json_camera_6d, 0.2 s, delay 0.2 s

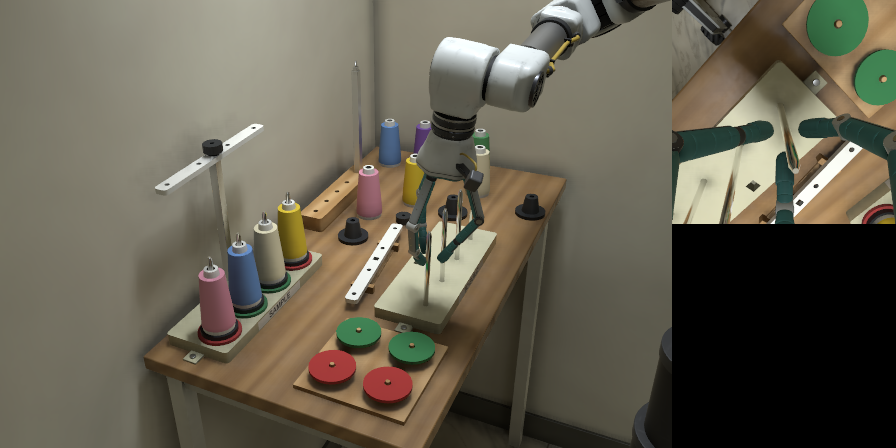R 144 45 1113, -7 84 53, -97 -18 15, 23, tips 0 -17 199, 17 10 199, -14 9 199. Base. Camera 714, -4 -87 -50
{"arm": {"position": [0.144, 0.045, 1.113], "rotation": [-0.219, 0.505, -0.835, -0.973, -0.178, 0.147], "gripper": 0.023, "thumb": [0.000, -0.017, 0.199], "index": [0.017, 0.010, 0.199], "middle": [-0.014, 0.009, 0.199]}, "base": [0.000, 0.000, 0.000]}

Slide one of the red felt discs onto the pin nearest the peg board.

{"arm": {"position": [0.121, 0.008, 1.067], "rotation": [-0.118, 0.508, -0.853, -0.992, -0.104, 0.075], "gripper": 0.044, "thumb": [0.000, -0.031, 0.200], "index": [0.027, 0.015, 0.199], "middle": [-0.027, 0.016, 0.200]}, "base": [0.000, 0.000, 0.000]}
